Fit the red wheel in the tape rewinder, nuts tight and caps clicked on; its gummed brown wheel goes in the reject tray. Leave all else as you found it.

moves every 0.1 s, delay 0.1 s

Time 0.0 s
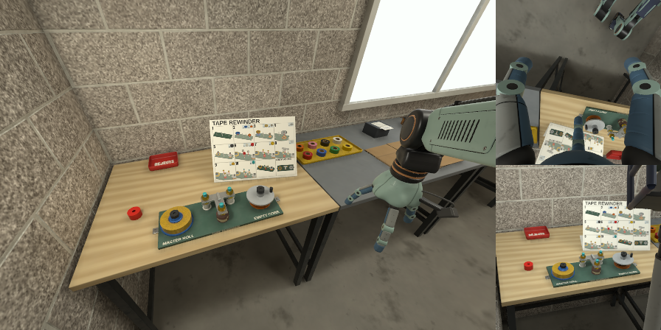C536 R583600332500600501400500493142t500418647i571541647m429541647e554514254

hold
B504502500
B515507500
B528514500
B540520500
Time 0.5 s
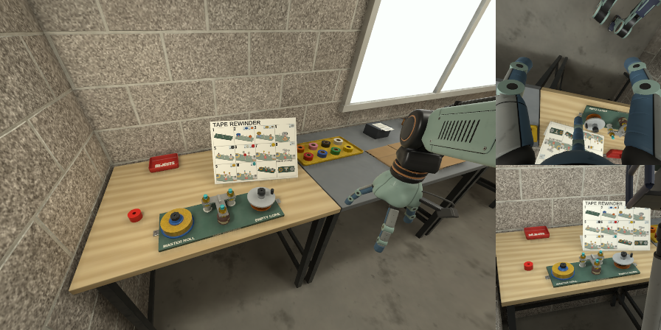C535 R583599333500600501400500493142t500418647i571541647m429541647e554514254

B547523500
B550524499
B548523499
B541520500
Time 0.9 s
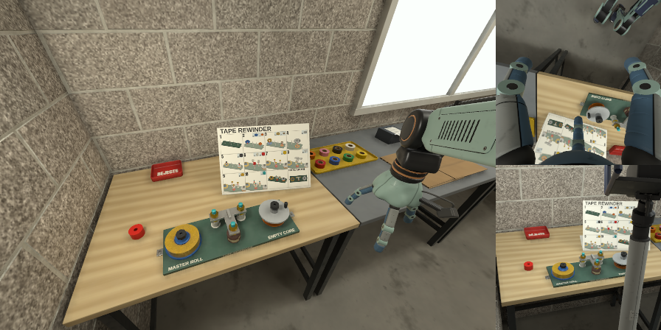C536 R583600332500600501400500493142t500418647i571541647m429541647e554513254

B530515500
B517508500
hold
hold
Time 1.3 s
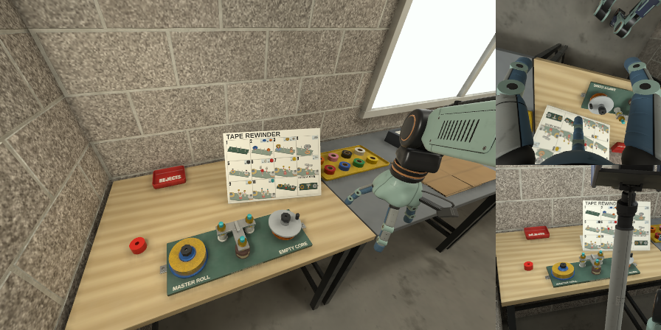C536 R583600332500600500400500493142t500418647i571541647m429541647e555513253

hold
hold
hold
hold
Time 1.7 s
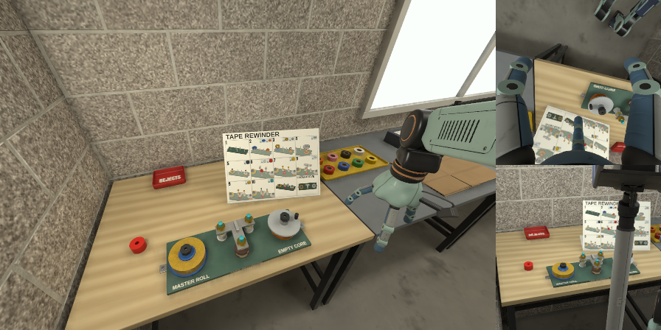C536 R583600332500600501400500493142t500418647i571541647m429541647e554513254

hold
R492502501t500511500i491495500m509495500
R481504502500501500500t500512500i490494500m510494500
R466507504500503500500t500511500i491495500m509495500
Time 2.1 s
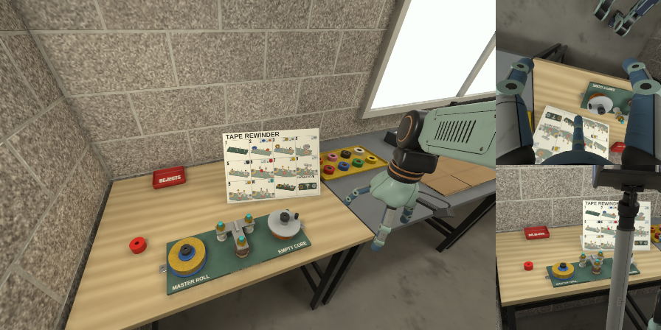C536 R580600333500600501400500494136t500424647i566538647m434538647e554513254

R454510505500504500500t500507499i491495499m509495499
R447511505500505500500t500506500i491495500m509495500
R446511506500506500500t500505500i491495500m509495500
R446512506500506501500t500506500i490494500m510494500
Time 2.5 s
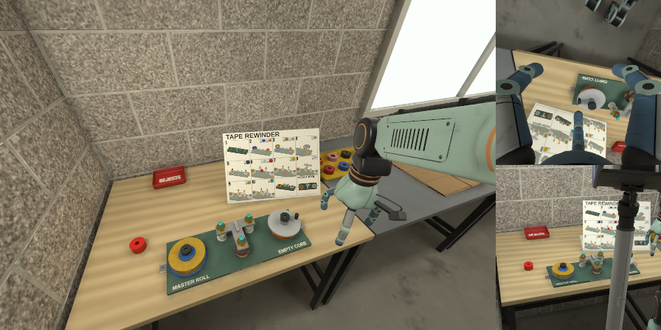C536 R560604335501600500400501500111t500435647i554531647m446531647e552513253

R445513506500505501500t500507500i490494500m510494500
R445512506500505501500t500508500i490494500m510494500
R445511506500506501500t500508500i490494500m510494500
R445512506500506501500t500508500i490494500m510494500
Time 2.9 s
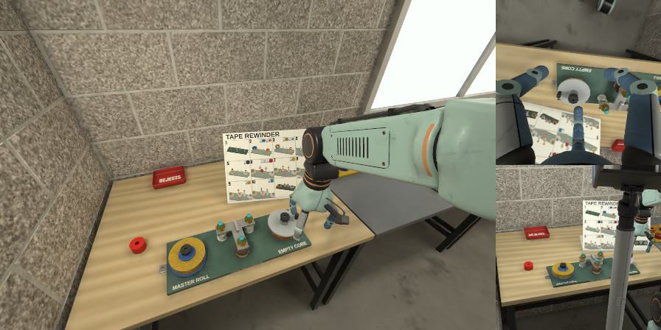C536 R533610338501600500401501510085t500444647i542524647m458524647e549515259

R446512506500506501500t500508500i489494500m511494500
R446512506500506501500t500508500i489494500m511494500
R447512506500506501500t500511500i489494500m511494500
R451511506500504501500t500512500i489494500m511494500
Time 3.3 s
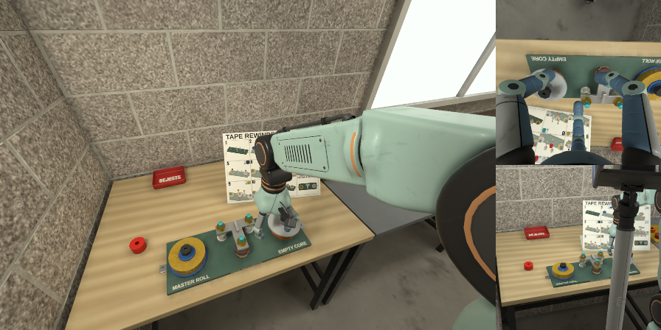C536 R512615340501600500402501518062t500453647i531518647m469518647e544518266

R458510505500503501500t500512500i490494500m510494500
R471507503t500512500i495497500m505497500
R482504502500501501500t500513500i496498500m504498500
R492501501t500504500i497498499m503498499
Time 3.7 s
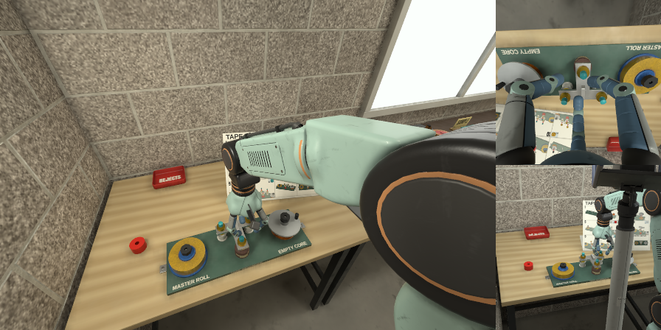C536 R495619342501600500403501522035t500470647i521512647m479512647e536523273

R498500500t500508497i487492494m513492494
Rt500504500i500500499m500500499
Rt500508498i493496497m507496497
Rt500513495i488493493m512493493
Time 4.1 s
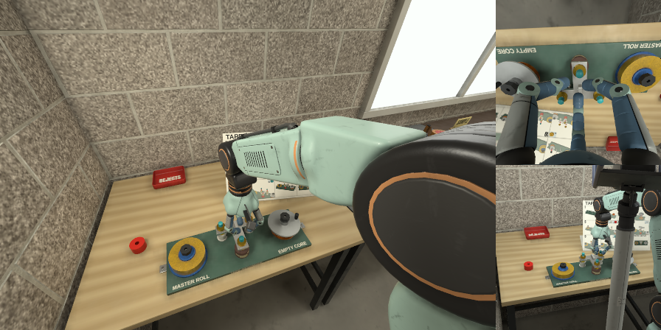C536 R495619342500600500403500522022t500478646i515509644m485509644e535523273

Rt500500501i505503502m495503502
hold
hold
R499507499i505503502m495503502
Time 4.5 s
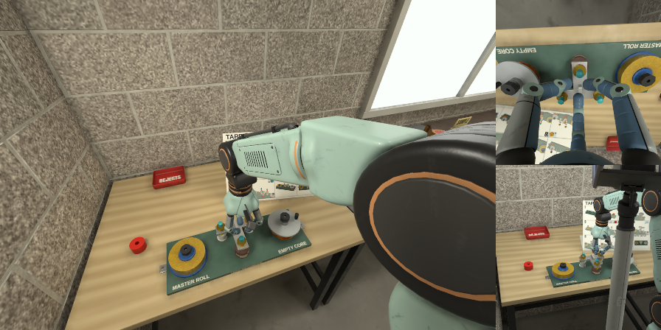C536 R495619342500600500403500522026t500478647i518510646m482510646e536523273

R499516498
R499523499
R500525499
R500520500
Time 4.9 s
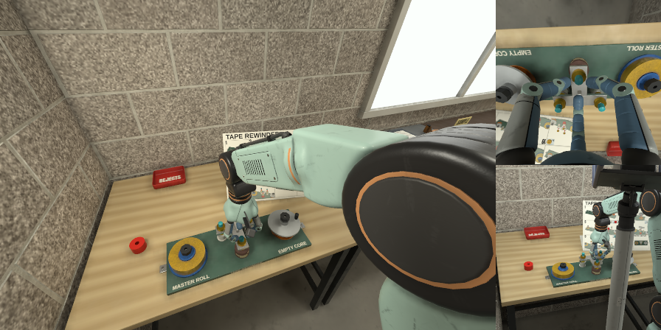C536 R494626341500600499403500522028t500478647i519511646m481511646e534524275

R500513500
R500506500
hold
hold
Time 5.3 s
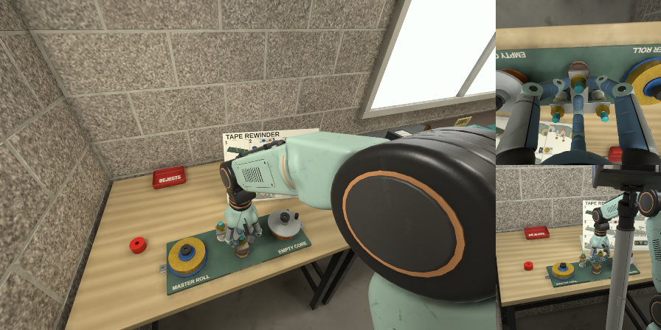C536 R495631341500600500403500522028t500478647i519511646m481511646e533526277

Rt500506500i496498500m504498500
hold
Rt500506500i496498500m504498500
Rt500506500i496498500m504498500
Rt500505500i496498500m504498500
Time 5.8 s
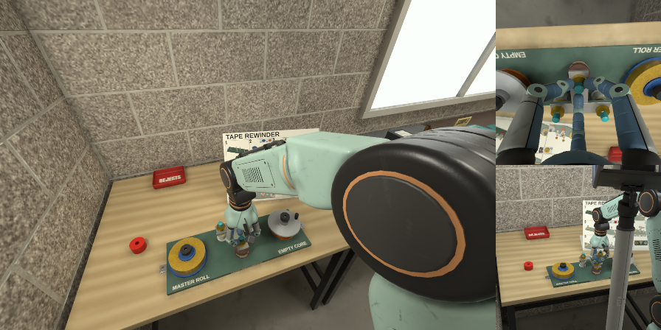C536 R495631341500600500403500522019t500484647i516509647m484509647e533526277

Rt500506500i496497500m504497500
Rt500500499i500499500m504497500
Rm504497500
Rt500504499i498498499m501500500
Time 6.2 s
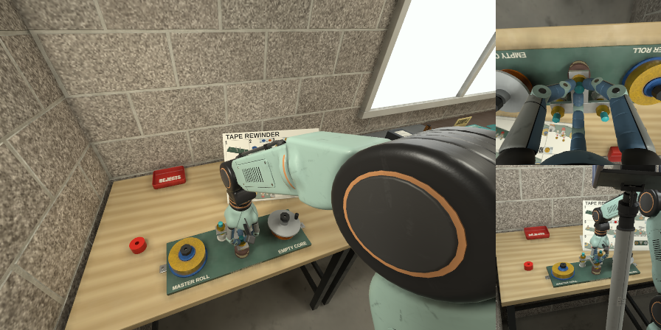C536 R495631341500600500403500522013t500485647i514508647m489506647e533526277

Rt500514494i485492492m512494492
Rt500522489i476487485m521488485
Rt500521488i476486484m522487484
Rt500521487i475484482m522487483
Rt500523486i473482479m525486481
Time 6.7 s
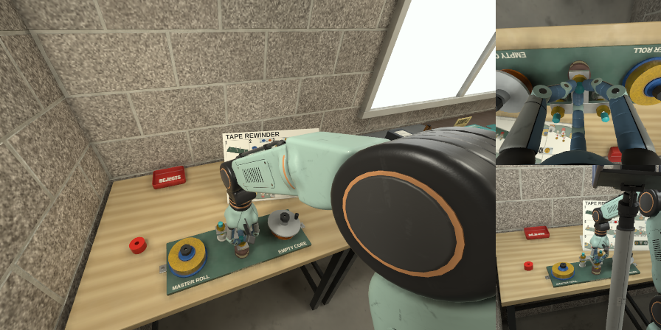C536 R495631341500600500403500522008t500489647i512508646m490505645e533526277

Rt500526484i470481476m527485478
R499498499t500526483i469480474m528485477
R499497499
R499495500
R499493500
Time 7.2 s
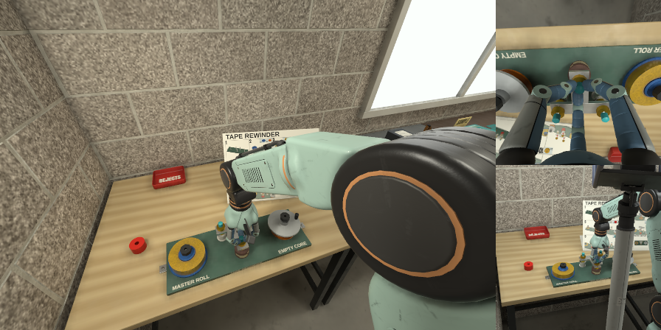C536 R495631341500600499403500522008t500489647i512508646m490505645e533526277

R499491499
R499490499i470479474m528486478
R500494500t500524485i473479477m525489481
R500495501t500519489i479482483m520492487
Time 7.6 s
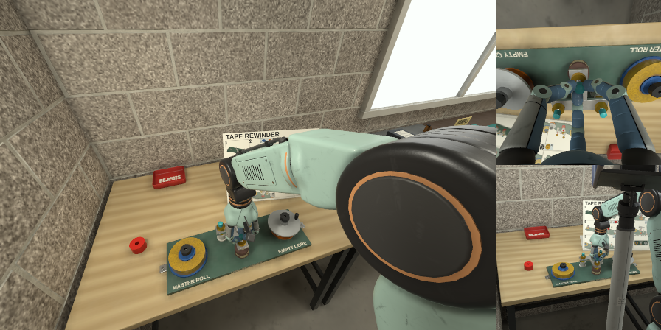C535 R494628341500600500403500522008t500489646i512509646m491504645e534525276

R500494501i478482483
R500494500
R500494500m519490488
R500494500
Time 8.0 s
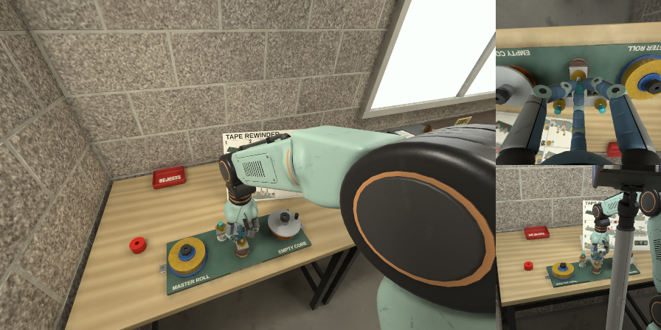C536 R494626341500600500403500522008t500489647i514507647m492506645e534524275

R500494500
R500495500
hold
hold
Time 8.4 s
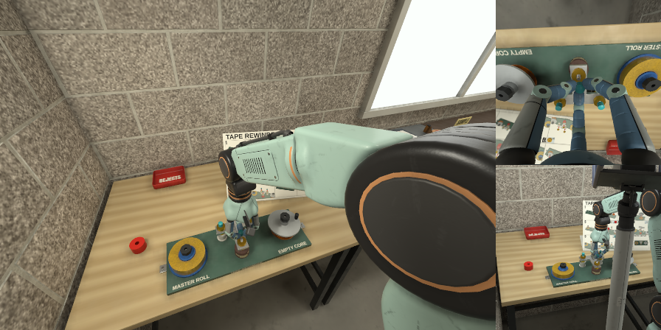C536 R494623341500600500403500522008t500489647i514507647m492506645e535524275

R500500500
hold
Rt501519489i475484482m518489488
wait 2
R494499495500502500500t501516491i480486486m514492491
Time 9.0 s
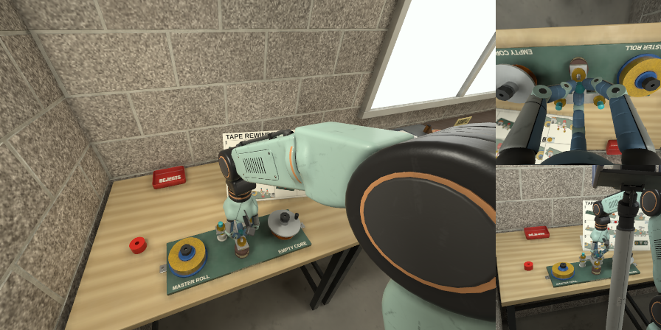C536 R494623341500600500403500522008t500489647i514507647m492505645e535524274

R486497489501504500500t501514493i482487489m512494493
R475495481501507500500t501512494i484488490m509495495
R466496475500511500500t501511495i486489491m508496496
R462501472499512500500t501510495i486490492m506496497
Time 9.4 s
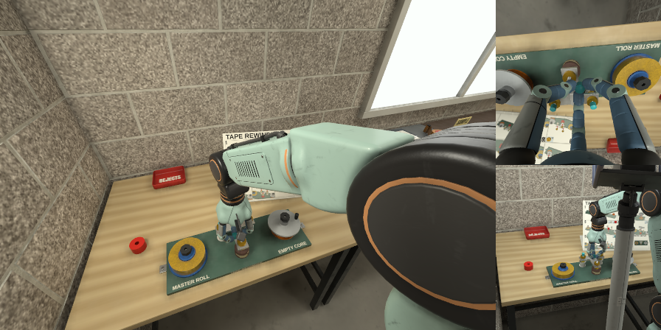C536 R488622336500600500404500529009t500489647i514507647m491506645e533523272

R465508474499512500500t501511495
R476520482500509500500t501511494i486490491m508495495
R488531491500505501500t501512494i485489491
R496540497
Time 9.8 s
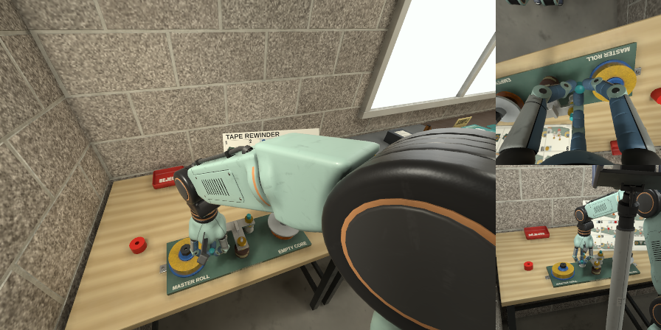C535 R474628326501600500411500545009t500488647i514508647m490506646e527525272

R499544499
R501538499500500500500t501512495m508496496
R501527500t501511494
R500516500t501511494
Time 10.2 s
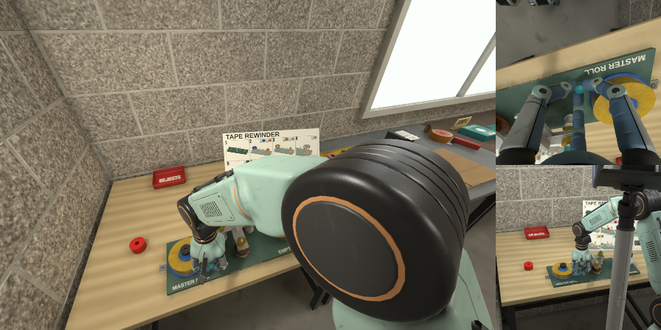C536 R473644325500600500411500546009t500488647i513508647m490506646e522529277

R500509500t501511494
R500504500t501511495
Rt501511495m507496496
R500500500t501511495
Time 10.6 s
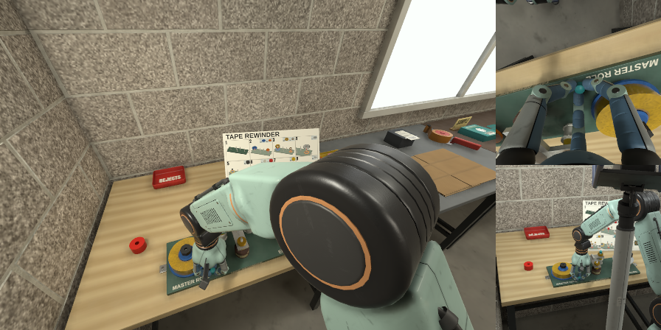C536 R473649325500600500411500546010t500488647i513508647m490506646e521531279

Rt501511494
Rt501511494
R500501500t501511494
R500502500t501511495
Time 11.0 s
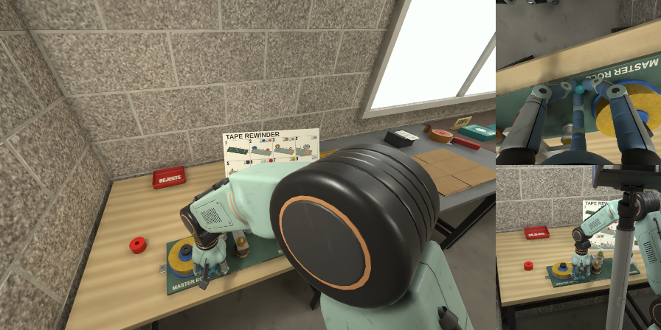C536 R473649325500600500411500546010t500488647i513508647m490506646e521531279

Rt501511495
Rt501511495
Rt501511495
Rt501511495
Rt501508496i489492493m506497497
Rt500503499i496497498m502499499
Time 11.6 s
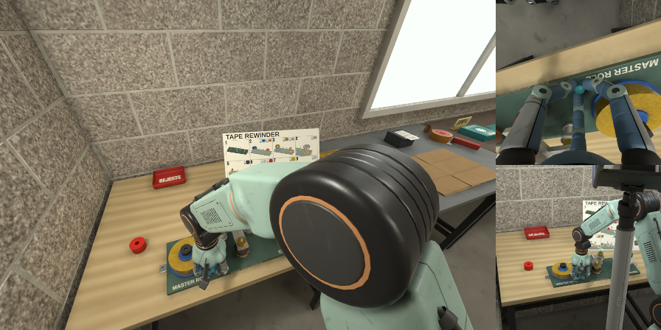C535 R473649325500600500411500546010t500489647i513508647m490506646e521531279

Rt500499500i501500500m499500500
Rt500496500i503501500m497501500
Rt500494500i504502500m496502500
Rt500488500i509504500m491505500
